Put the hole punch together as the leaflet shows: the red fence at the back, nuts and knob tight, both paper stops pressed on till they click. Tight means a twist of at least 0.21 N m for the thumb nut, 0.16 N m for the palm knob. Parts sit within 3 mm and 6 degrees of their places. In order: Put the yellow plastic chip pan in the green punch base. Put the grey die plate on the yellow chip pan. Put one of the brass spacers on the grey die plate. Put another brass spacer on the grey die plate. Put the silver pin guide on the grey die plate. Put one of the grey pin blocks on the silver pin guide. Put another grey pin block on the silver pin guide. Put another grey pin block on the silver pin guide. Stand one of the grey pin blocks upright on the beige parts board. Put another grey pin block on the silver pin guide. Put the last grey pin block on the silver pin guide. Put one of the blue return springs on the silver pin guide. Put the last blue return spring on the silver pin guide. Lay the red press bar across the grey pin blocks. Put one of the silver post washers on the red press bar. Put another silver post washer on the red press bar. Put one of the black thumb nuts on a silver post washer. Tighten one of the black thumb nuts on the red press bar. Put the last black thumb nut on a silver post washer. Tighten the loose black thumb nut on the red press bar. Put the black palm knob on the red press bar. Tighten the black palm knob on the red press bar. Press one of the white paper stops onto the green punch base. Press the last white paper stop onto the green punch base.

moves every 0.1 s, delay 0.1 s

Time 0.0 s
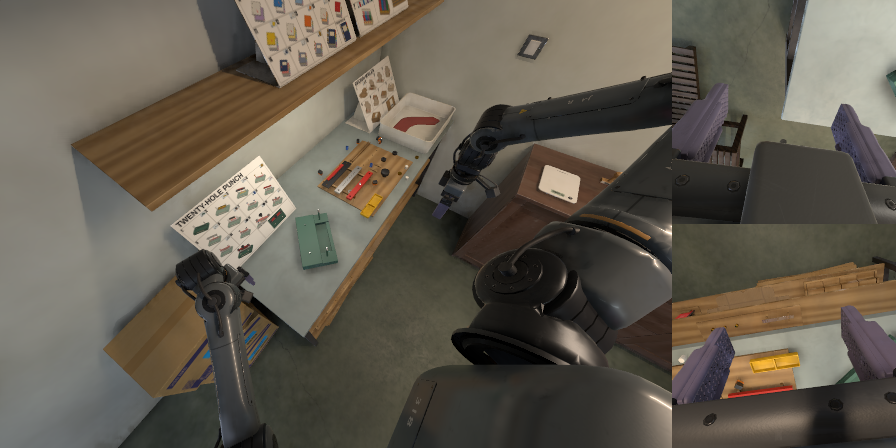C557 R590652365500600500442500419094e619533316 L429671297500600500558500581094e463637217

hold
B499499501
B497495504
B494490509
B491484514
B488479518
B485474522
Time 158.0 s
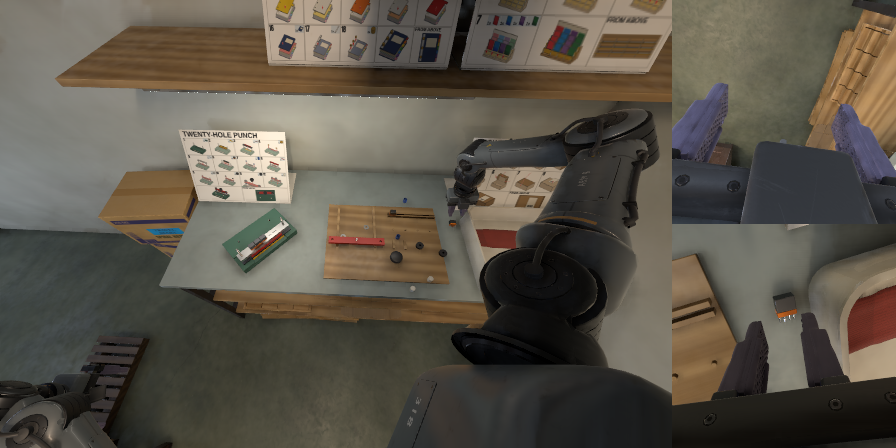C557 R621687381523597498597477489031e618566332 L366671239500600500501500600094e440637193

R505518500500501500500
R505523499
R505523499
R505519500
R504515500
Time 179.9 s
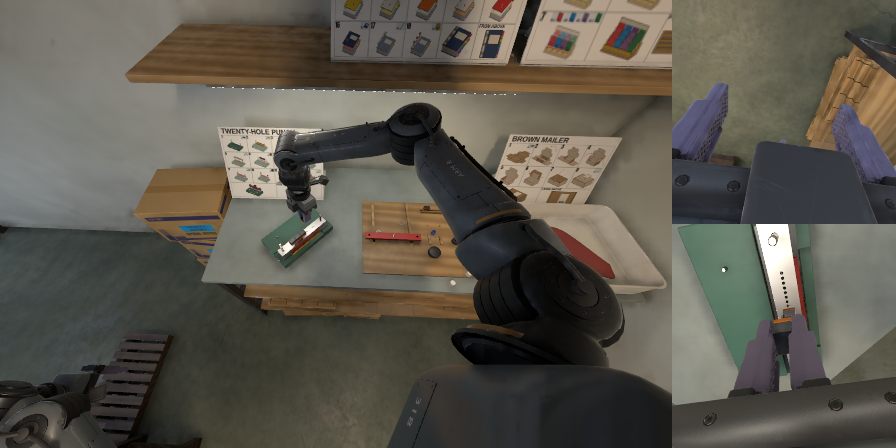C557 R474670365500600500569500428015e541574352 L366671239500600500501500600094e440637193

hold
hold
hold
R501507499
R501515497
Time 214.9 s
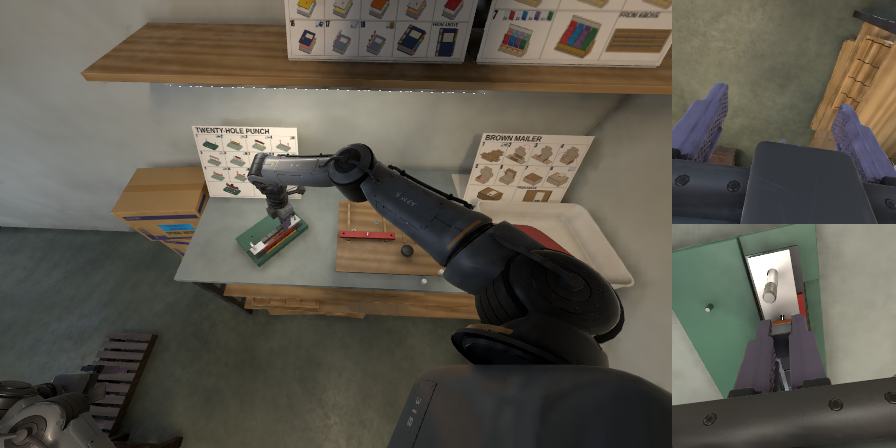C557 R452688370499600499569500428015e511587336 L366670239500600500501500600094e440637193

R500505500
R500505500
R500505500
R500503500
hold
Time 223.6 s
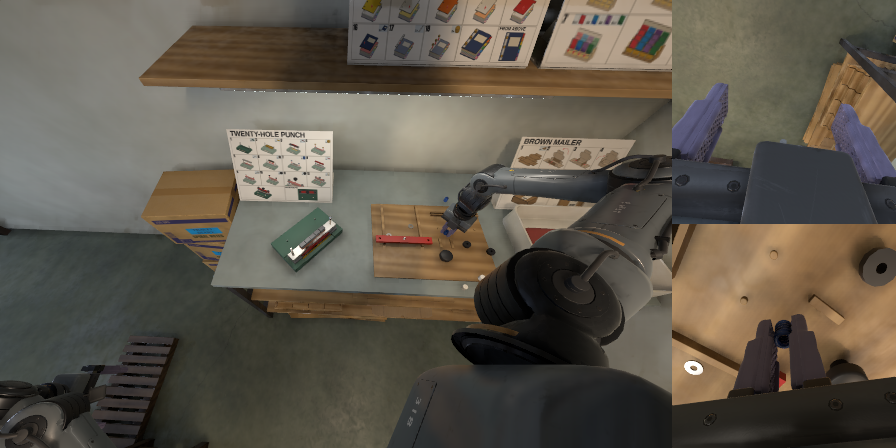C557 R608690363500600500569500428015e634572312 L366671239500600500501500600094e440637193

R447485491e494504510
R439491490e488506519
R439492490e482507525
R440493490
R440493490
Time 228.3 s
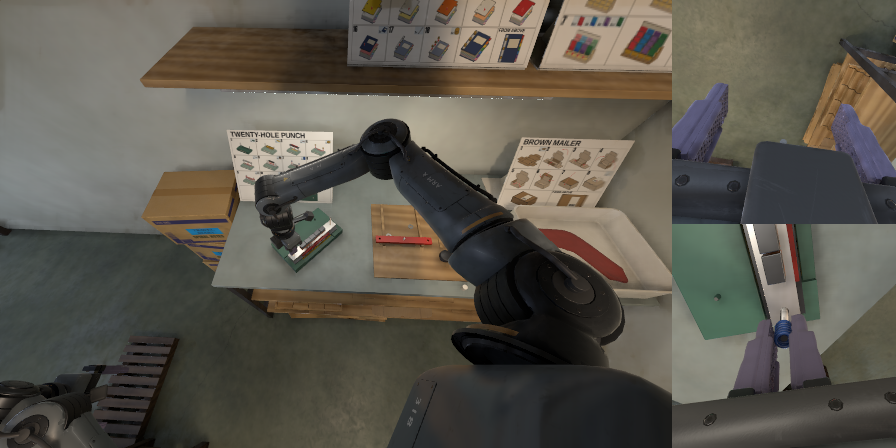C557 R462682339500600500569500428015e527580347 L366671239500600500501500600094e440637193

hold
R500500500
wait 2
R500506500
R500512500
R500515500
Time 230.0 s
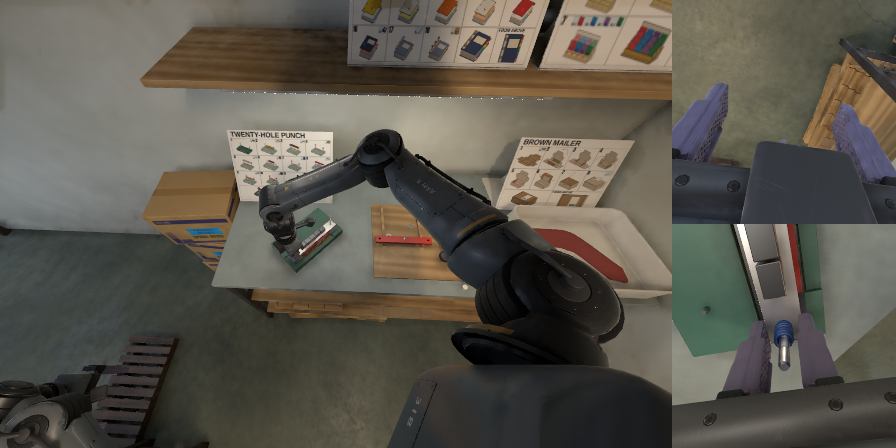C557 R462690339500600500570500428026e526585346 L366671239500600500501500600094e440637193

R501476501
R504465503
R512462505e518476509
R530475514500498500500 Le499503500
R549491522
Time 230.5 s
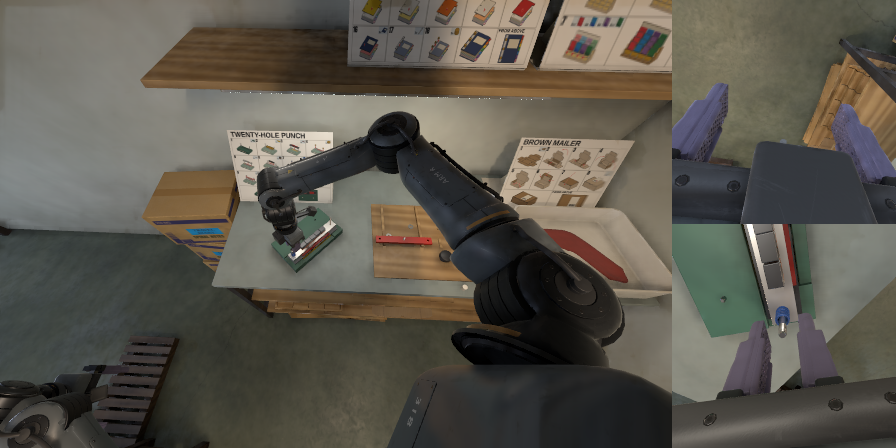C557 R468674343499600500570501429026e536575350 L366671239500600500501500600094e440637193

R559499525499498500500
R557498526499497500500e558494508
R556500526500497499500e554493503
R557501525500497499500
R558503525500497500500
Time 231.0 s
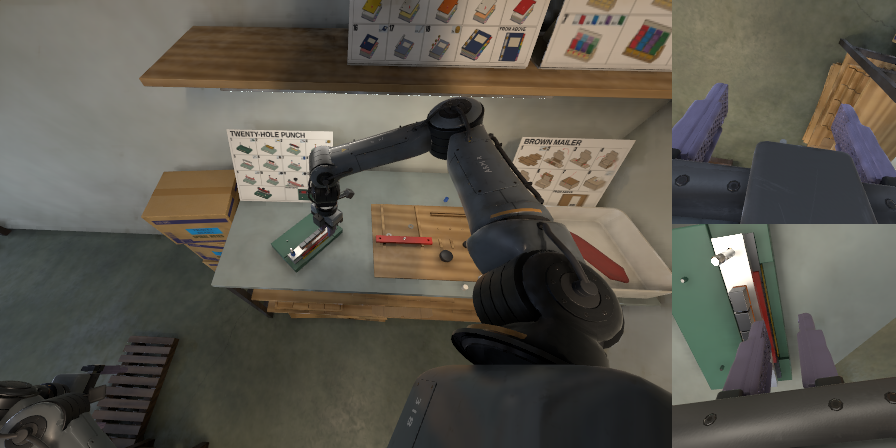C557 R500673356500600500574500433026e567573354 L366671239500600500501500600094e440637193

R558504525500498500500
R557506525500498500500
R556507526500497500500
R556507526500497499500
R557506525500498499500
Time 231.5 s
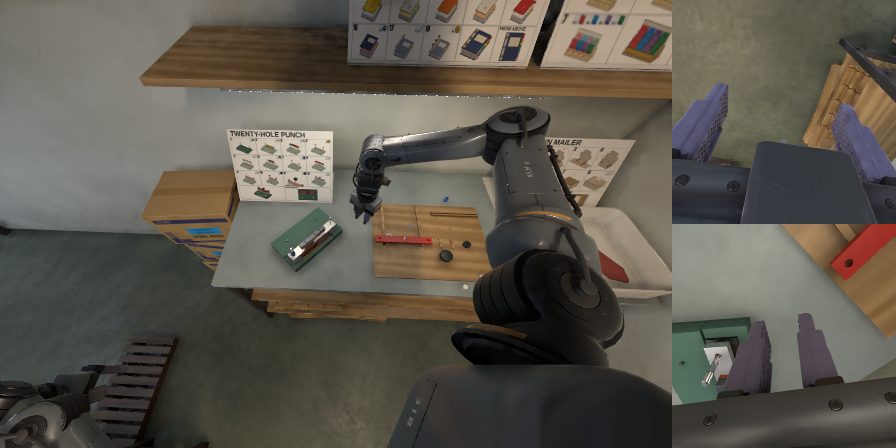C557 R532676370500600499577500436026e593574347 L366671239500600500501500600094e440637193

R557506525500498500500
R557507525501497500500
R557507526501497500500
R556506526500498500500
R556506526500498500500e516503487
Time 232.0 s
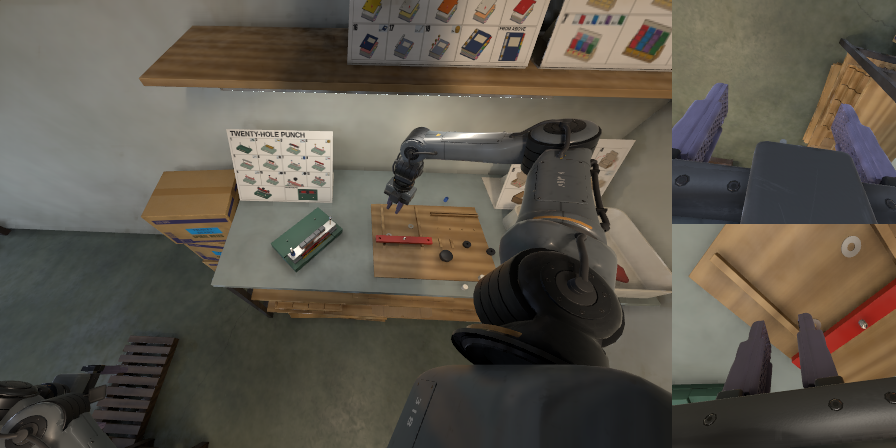C557 R564680384500600499580500440026e609575338 L366671239500600500501500600094e440637193

R556506525501497500500e514504490
R556506525500497500500e507502495
R557506525500498499500e501500500
R556507526501498499500e497501502
R556507525501497500500
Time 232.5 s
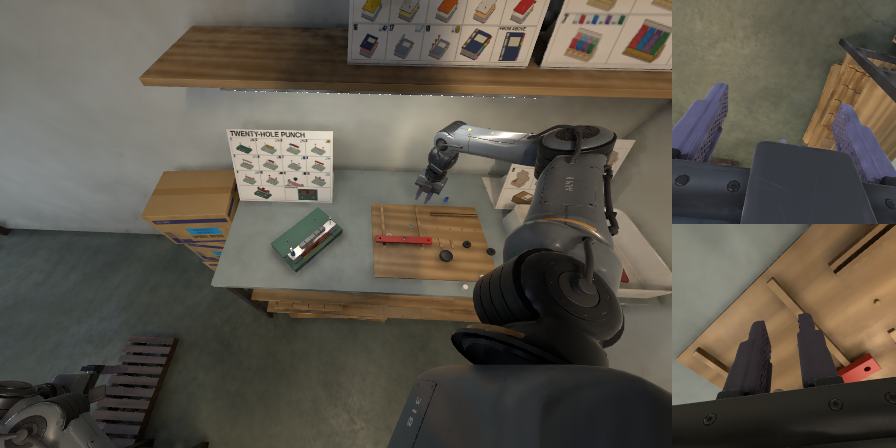C557 R595683397500600500583500444026e612576336 L366671239500600500501500600094e440637193

R556506525500497500500
R555506525500498499500
R547505522501498499500
R538504517501498500500
R527503512e485517506
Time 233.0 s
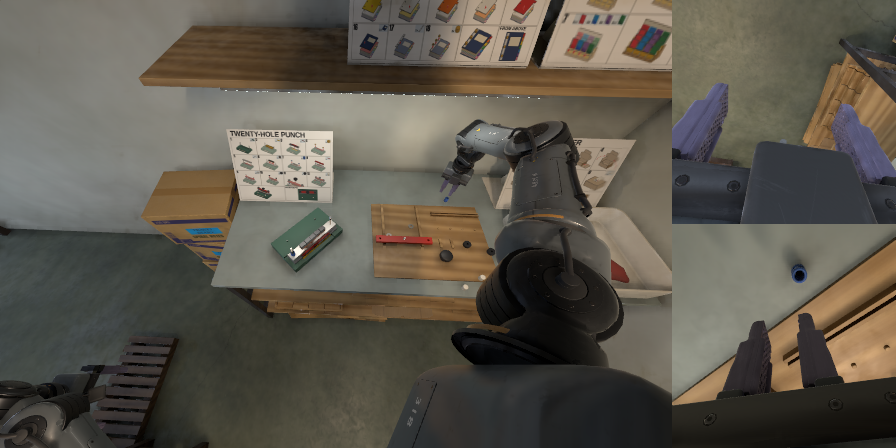C557 R622686409499600500585500448026e601580343 L366670239500600500501500600094e440637193

R517502508
R508502503
R502501501
hold
R500500500500499500500
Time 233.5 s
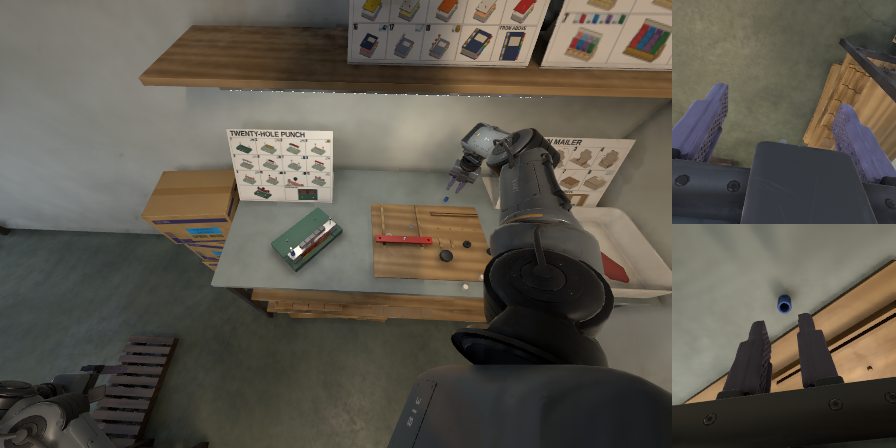C557 R627686411500600500585500448026e598584344 L366670239500600500501500600094e440637193

hold
hold
R500509501
R500517501500501499500
R500524500
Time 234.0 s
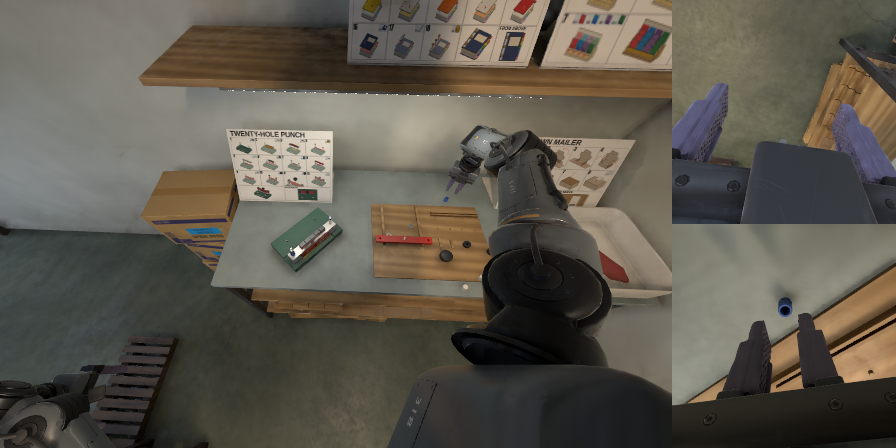C557 R627690411500600500586500448026e597587344 L366670239500600500501500600094e440637193

R500527501501500500500
R500525500
R501521500
R501515501
R500510500
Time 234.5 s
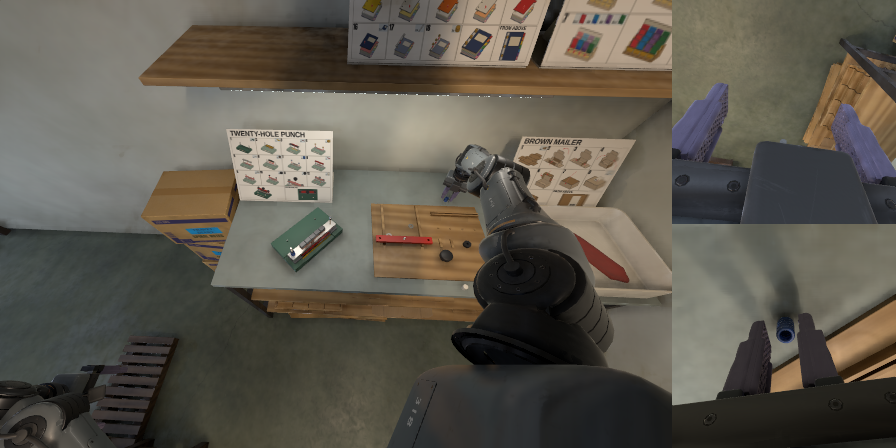C557 R627702411500600500586500449026e593601342 L366670239500600500501500600094e440637193

R500505500
hold
hold
R500500500500500500474
hold
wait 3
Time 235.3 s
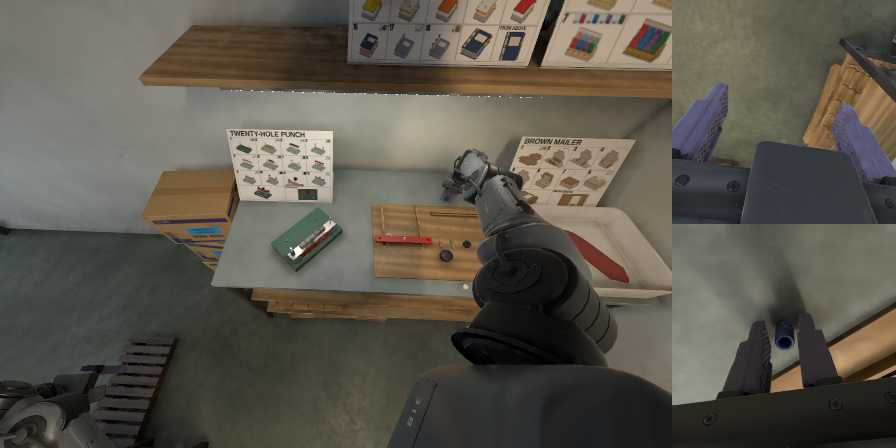C557 R627703411500600500586500448019e593603341 L366670239500600500501500600094e440637193

hold
hold
hold
R500488501
R499476501
R497468501
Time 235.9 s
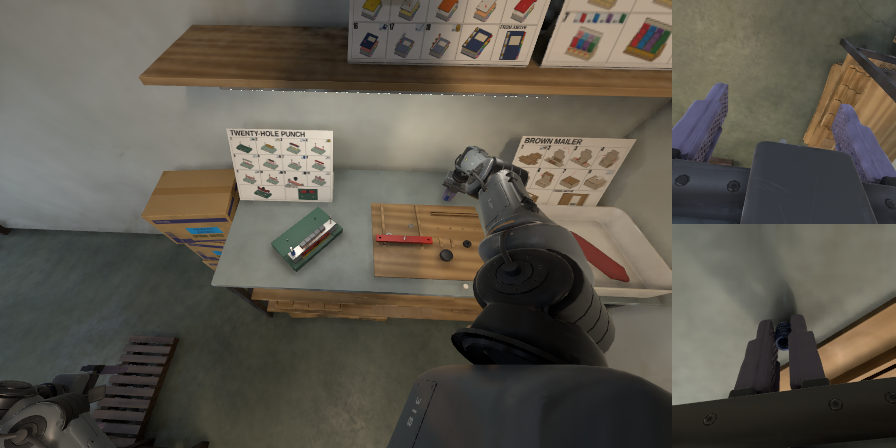C557 R627698412500600501586500448014e595594343 L366670239500600500501500600094e440637193

R492467497
R482470492
R464479487
R449487483
R441491481
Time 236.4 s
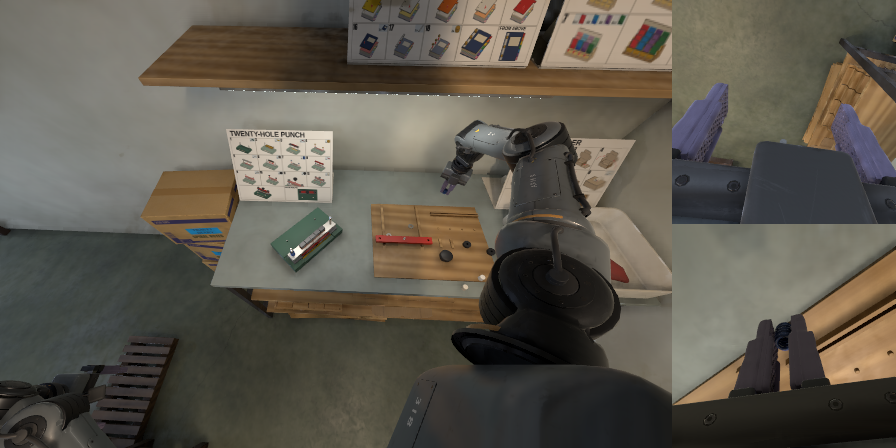C557 R612685407500600501586500448014e605577341 L366670239500600500501500600094e440637193

R440492482
R440492483
R441493483
R441494482
R441494482
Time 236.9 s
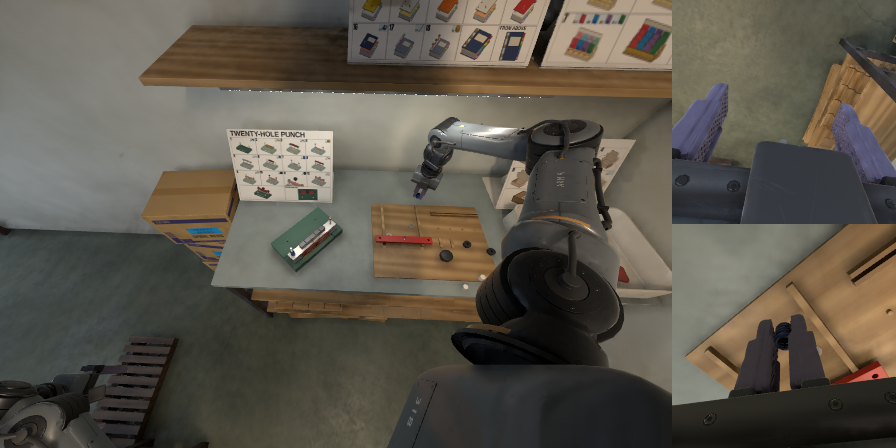C557 R579681397500600501586500449014e608575339 L366670239500600500501500600094e440637193

R440493482
R441493482
R441493482
R441493482
R441494482
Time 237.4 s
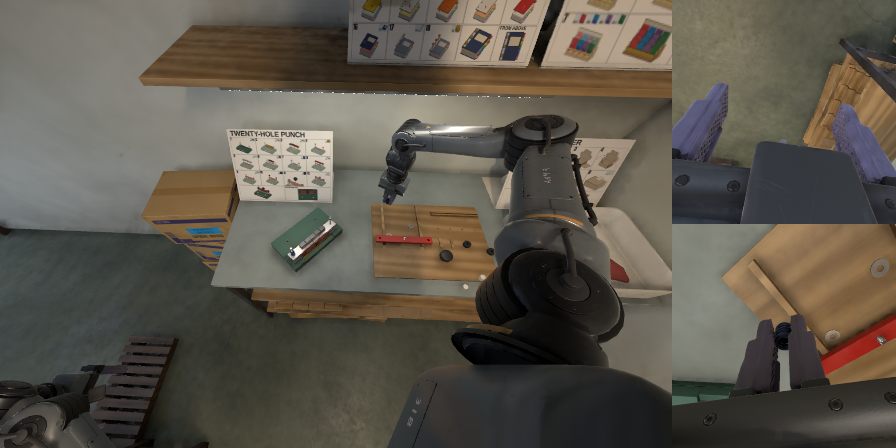C557 R546677388500600501586500448014e597576345 L366670239500600500501500600094e440637193

R441494482
R441493482e462500514
R442493482
R442493483
R447495483
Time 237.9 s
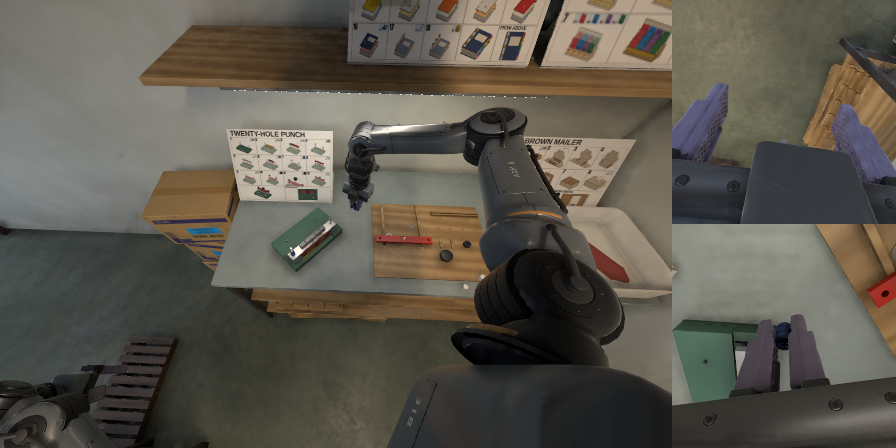C557 R514673378500600501586500449014e576577352 L366670239500600500501500600094e440637193

R454495485
R465496489
R476497493
R486498496
R494499498
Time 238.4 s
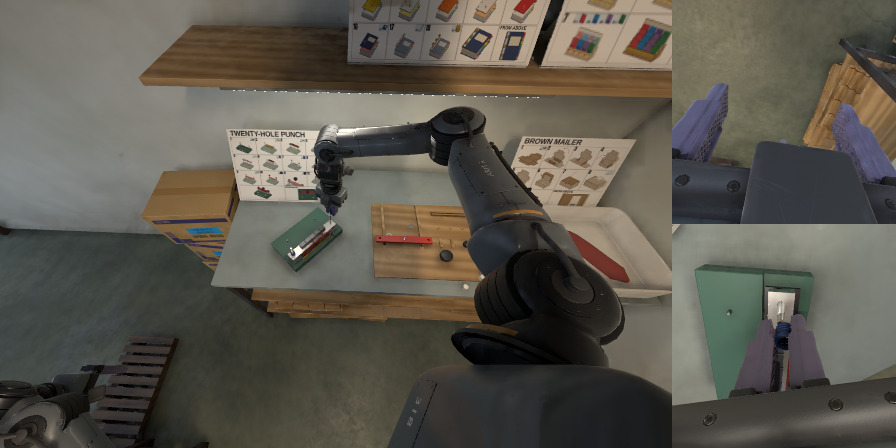C557 R497671373500600500586500448014e562577354 L366670239500600500501500600094e440637193

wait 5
R501500500
hold
hold
hold
R500501500
R500503500
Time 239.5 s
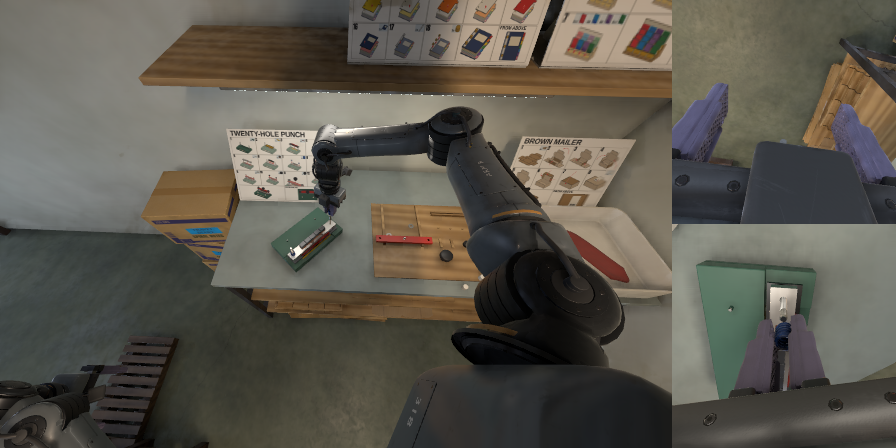C557 R496671373500600500586500448014e562577354 L366670239500600500501500600094e440637193

R500505500
R500506501
R499505501
R499505501500500499500
R500505500
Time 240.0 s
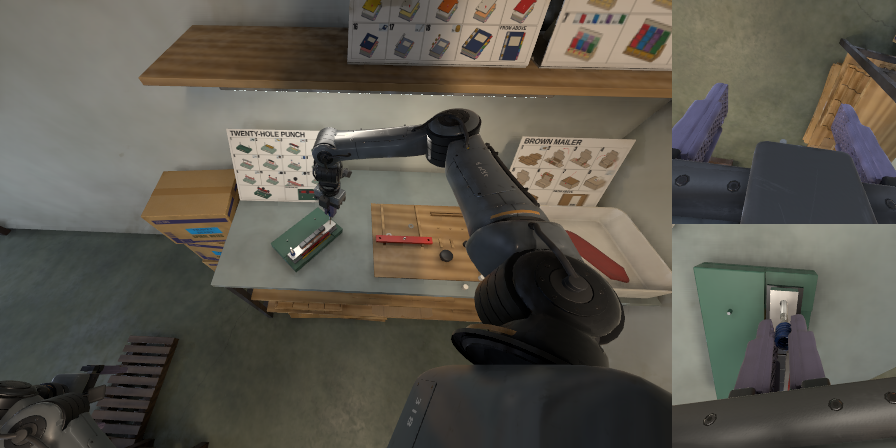C557 R496674373500600500586500448014e561579354 L366670239500600500501500600094e440637193

R500505500
R500505500
R500506500
R500506500
R500505500
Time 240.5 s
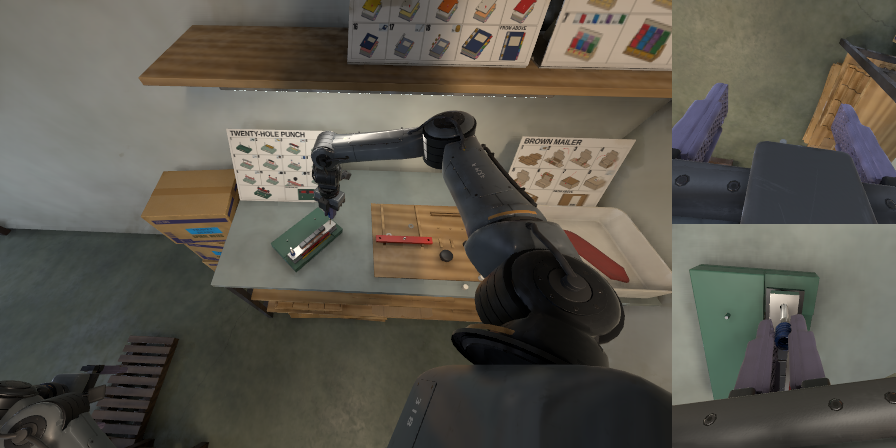C557 R496677373501600500586499448014e560580354 L366670239500600500501500600094e440637193

R500505500
R500505500
R500505500
R500505500
R500505500
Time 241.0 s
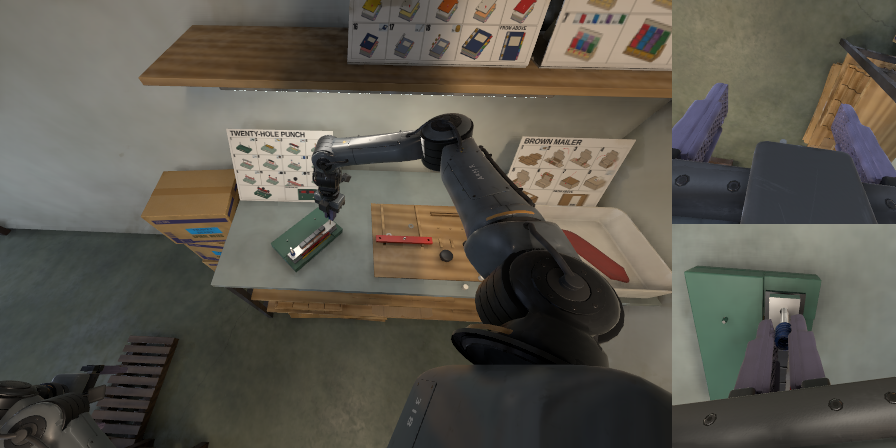C557 R496680373501600500586499449014e559581353 L366670239500600500501500600094e440637193

R500505500
R500504500
hold
hold
R500506500
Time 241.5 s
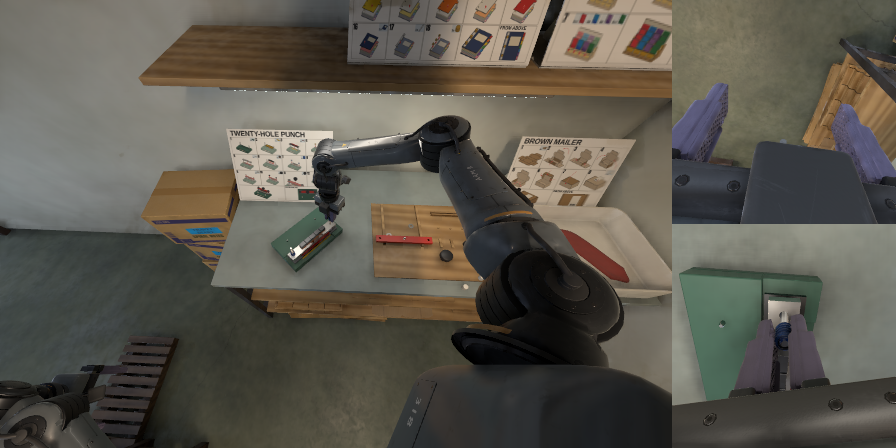C557 R496682373501600500586499449014e559582353 L366670239500600500501500600094e440637193

R500512500
R500514500
R500513500
R500510500
R500507500500500500514
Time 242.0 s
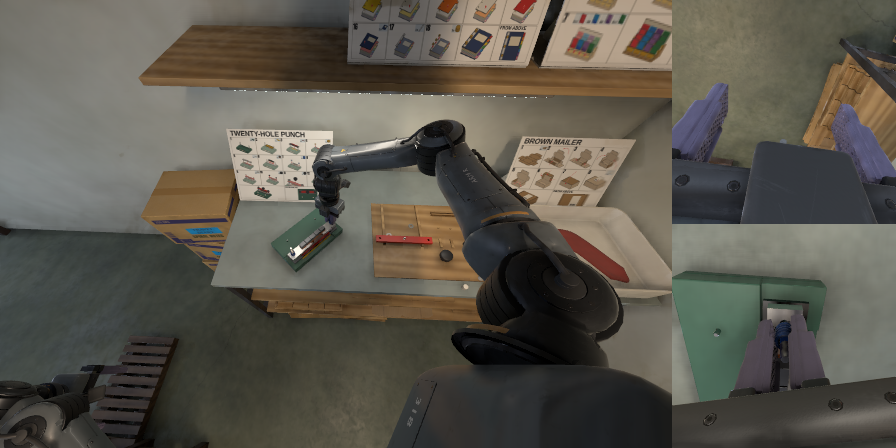C557 R496688373501600500586499448014e557585353 L366670239500600500501500600094e440637193

R500504500500500500512
hold
hold
hold
hold
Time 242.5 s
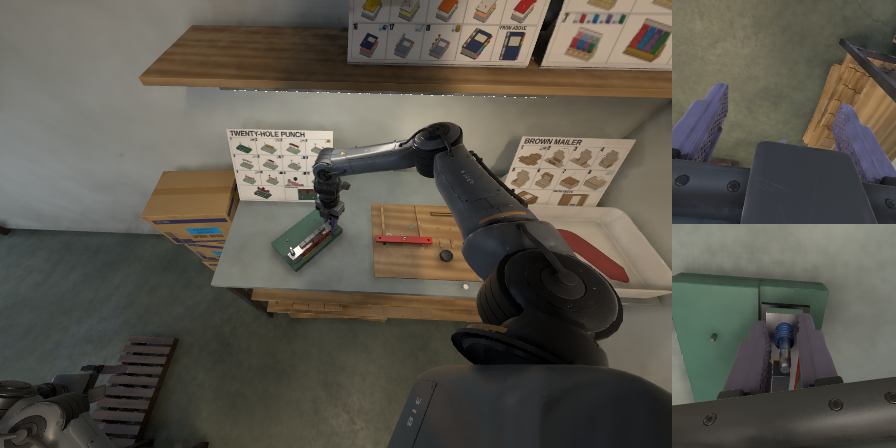C557 R496690373501600500586499448026e557585353 L366670239500600500501500600094e440637193

R500497500
R500487500
R501475500500500500516e507486502
R507465499500503500500e516482502
R516462497500507500500e527483501
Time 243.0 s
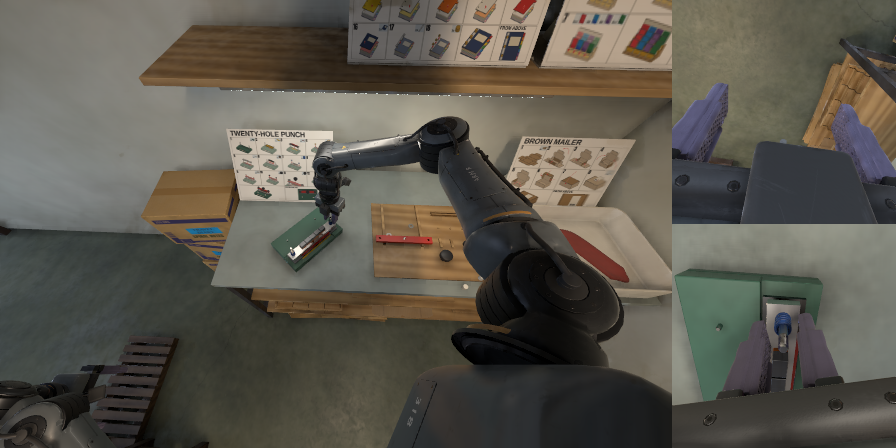C557 R497680373501600500585500447026e561581353 L366671239500600500501500600094e440637193

R537476493500515500500e544489498
R555493489500524500500e555493494
R565503487499527500500
R564506487499527500500
R564508487500528500500
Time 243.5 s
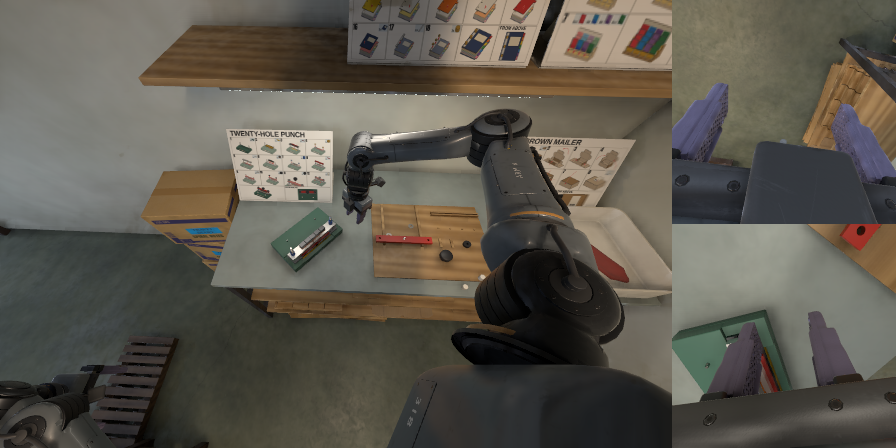C557 R526675367501600500556500417042e590576348 L366670239500600500501500600094e440637193

R563509487500528500500
R563510488500527500500
R561510488500526500500
R554509489499523500500
R544507491499518501500
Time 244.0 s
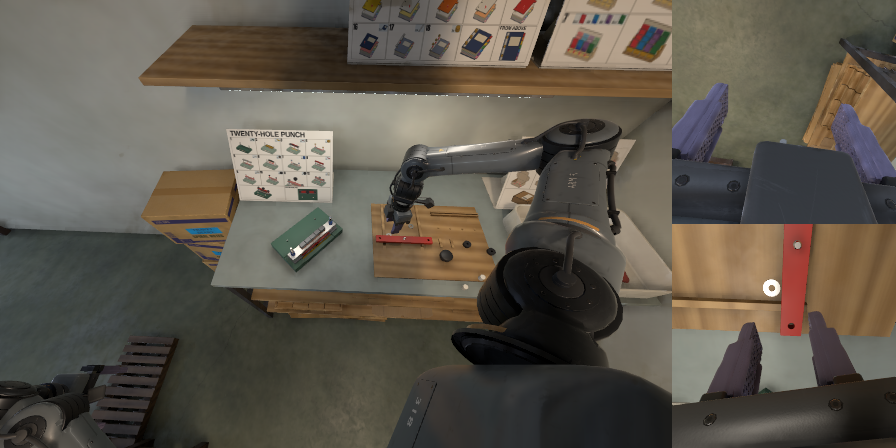C557 R559680360501600500509500400042e615572334 L366670239500600500501500600094e440637193

R531505494500513501500e521497482
R520503496500508500500
R508501498500504500500
hold
R500500500
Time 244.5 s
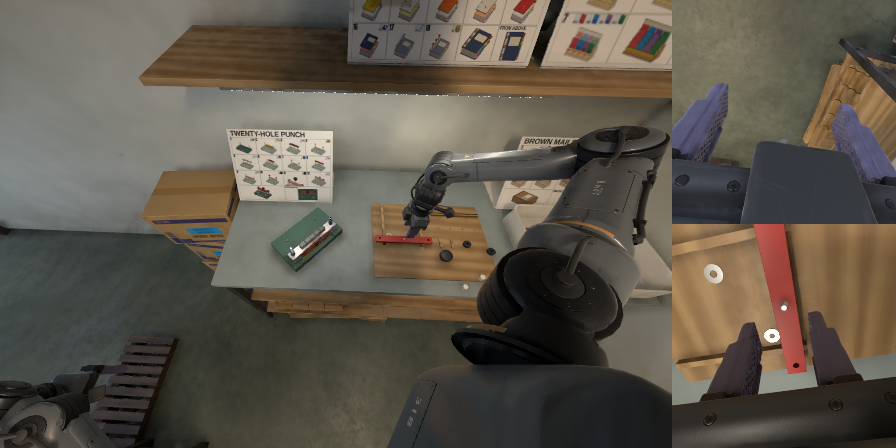C557 R569681358500600500495500400042e622570328 L366670239500600500501500600094e440637193

hold
R500502500
R500509500
R500518500
R500525500
R500529500
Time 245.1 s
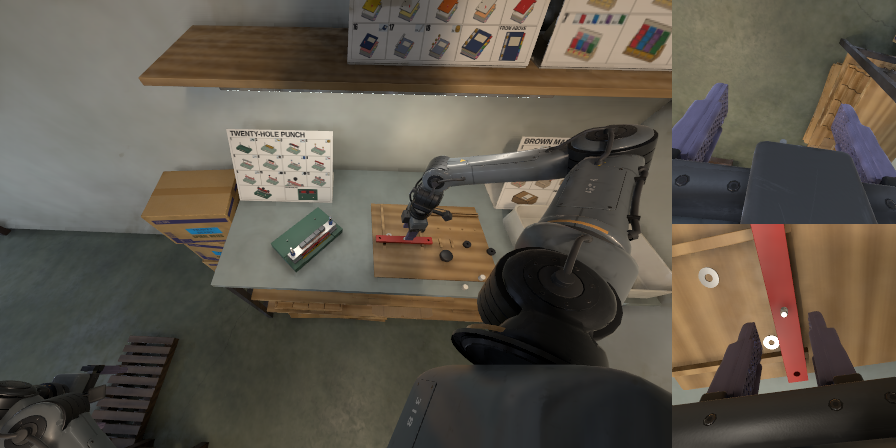C557 R569688358500600500495500400042e619571331 L366670239500600500501500600094e440637193

R500527500
R500522500
R500516500
R500511500
hold
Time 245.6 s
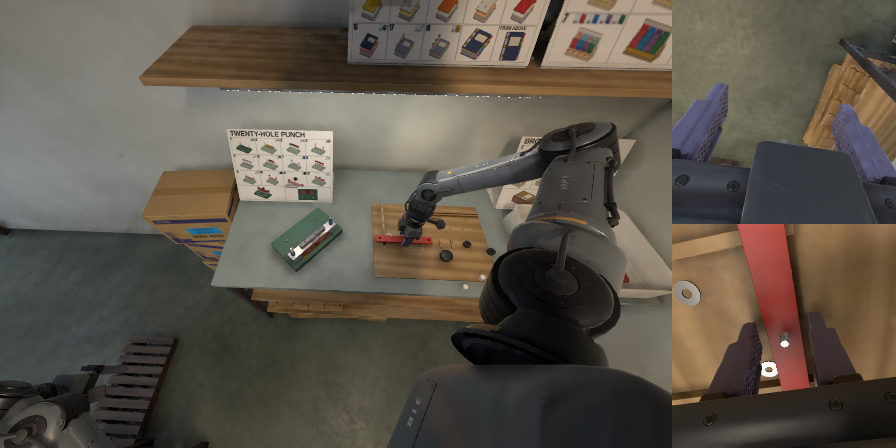C557 R569700358500600500495500400042e613574336 L366670239500600500501500600094e440637193

R500501500
R500500500500501500460
R500500500500500500460
R500500500500500500460
R500500500500500500463
hold
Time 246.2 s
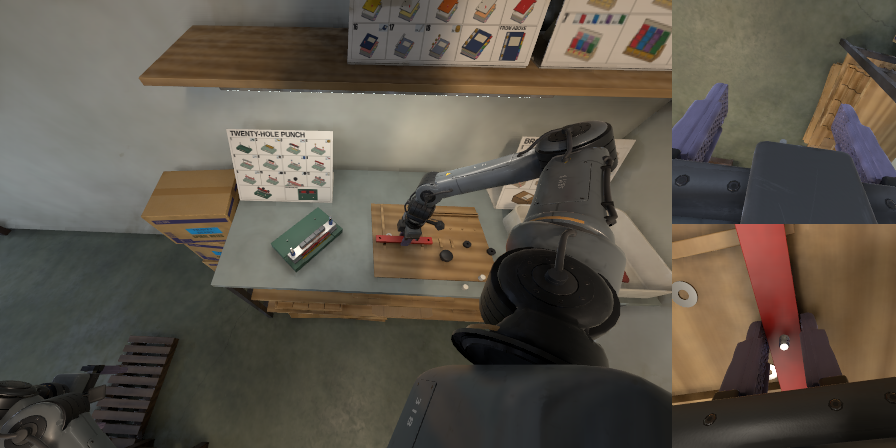C557 R568700358500600500494500400027e613574336 L366670239500600500501500600094e440637193

hold
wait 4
R500488500
R497475500500499500500
R483466500500496500500
R467463500500492500500
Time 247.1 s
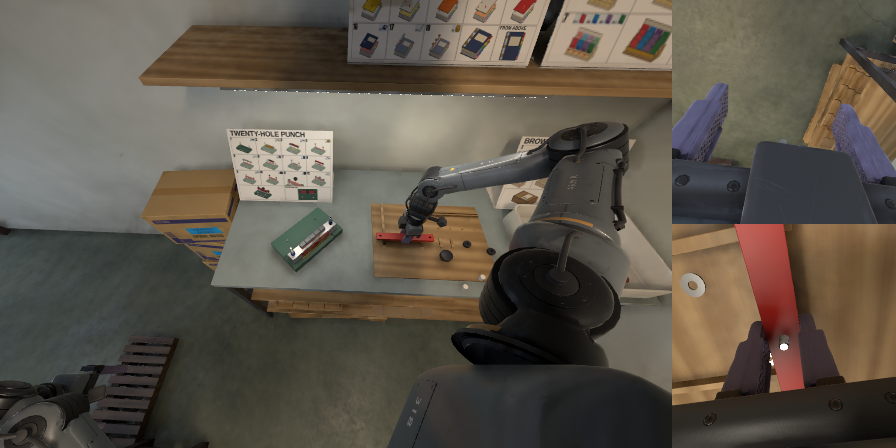C557 R566691358500600500497500400027e616572333 L366670239500600500501500600094e440637193

R452468500500488500500
R443475499500485500500
R439479498500484500500
R438480498500484500500
R438483498500483500500
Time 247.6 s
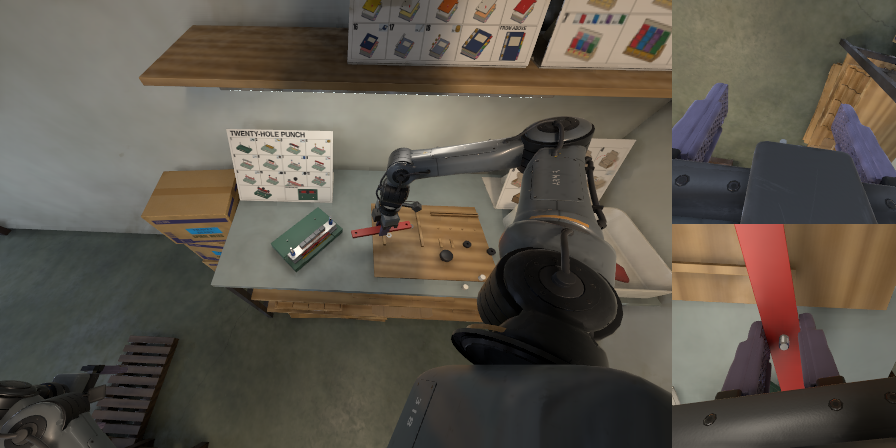C557 R536677357500600500524500403027e600576344 L366670239500600500501500600094e440637193

R437487498500483500500e446502523
R437492499500484500500e443500519
R436495500500484500500
R437499498500483500500
R439500498500484501500
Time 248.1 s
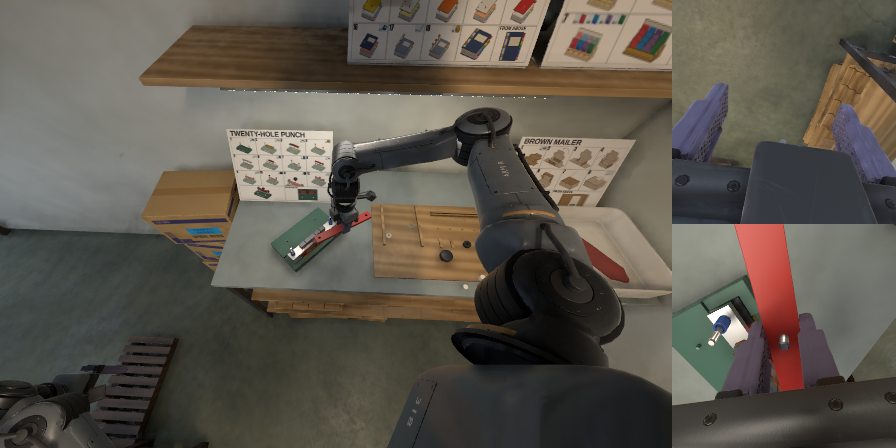C557 R501673357501600500554499416027e568578353 L366670239500600500501500600094e440637193

R446500498500486501500
R456500499501488500500
R469500499501492500500
R481500499500495501500
R492500500
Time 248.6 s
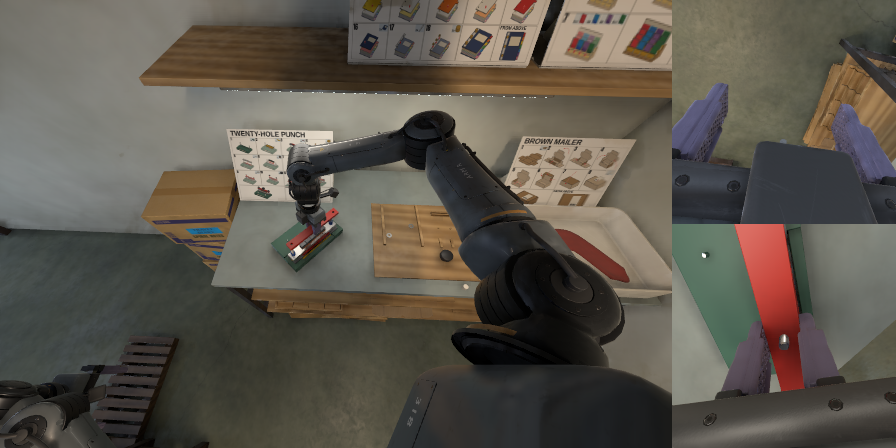C557 R480673356500600500569500428027e548579353 L366670239500600500501500600094e440637193

hold
hold
hold
R500501500
R500504501501500499500
R500505501
